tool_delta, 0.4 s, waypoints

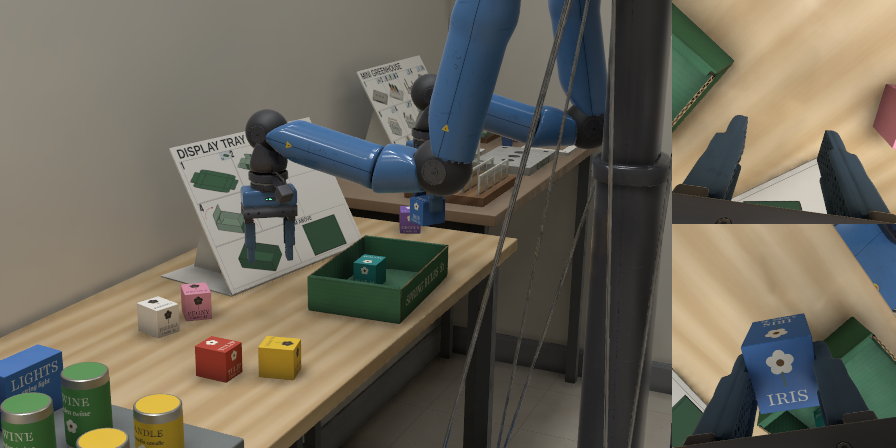R 183 524 1985, 0 100 1, 53 1 -85, 45. L -120 552 1739, 0 100 0, -98 0 -19, 58. Base. Camera 653, 0 27 96, 100 0 0

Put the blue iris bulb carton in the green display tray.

R404577506500499449492 L542615504500500461500 B500500500
